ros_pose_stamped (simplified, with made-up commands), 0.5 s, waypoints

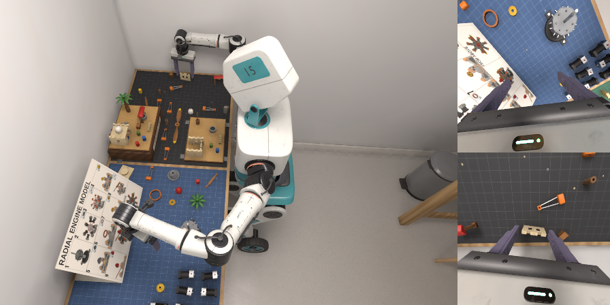R 454 -591 46, 0 0 -100, 99 -16 0, 79. L 480 421 168, 0 0 -100, -88 47 0, 128. Base. Camera 185 723 1314, -1 -53 -85, -100 -5 4
right_pose: {position: {x: 0.4542, y: -0.5912, z: 0.0459}, orientation: {x: 0.761, y: 0.649, z: 0.000, w: 0.002}}
right_gripper: {position: 0.0794}
left_pose: {position: {x: 0.4802, y: 0.4206, z: 0.1682}, orientation: {x: -0.516, y: 0.857, z: -0.002, w: 0.001}}
left_gripper: {position: 0.1280}
base: {forward: 0.0000, left: 0.0000, turn_left: 0.000}

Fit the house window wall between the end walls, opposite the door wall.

right_pose: {position: {x: 0.4541, y: -0.5913, z: 0.0331}, orientation: {x: 0.761, y: 0.649, z: 0.001, w: 0.002}}
right_gripper: {position: 0.0544}
left_pose: {position: {x: 0.4803, y: 0.4200, z: 0.1688}, orientation: {x: -0.509, y: 0.861, z: 0.000, w: 0.002}}
base: {forward: -0.0006, left: 0.0000, turn_left: 0.000}
